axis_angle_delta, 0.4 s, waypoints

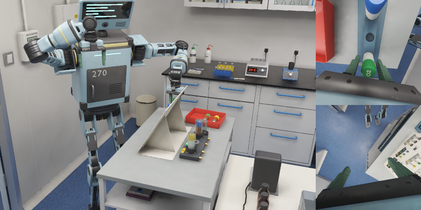R 389 -187 432, 0 0 -100, 0 100 0, 110. L 255 408 65, -1 0 -100, -82 -58 1, 48. Base. Camera 1976 -692 840, -81 46 -36, 49 87 1

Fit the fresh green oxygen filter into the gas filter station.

right position: 0.0 0.0 0.0
left position: 0.0 0.0 0.0; rotation: -0.01 0.01 1.00 0.3; gripper: 2.1
base: 0.0 0.0 0.0
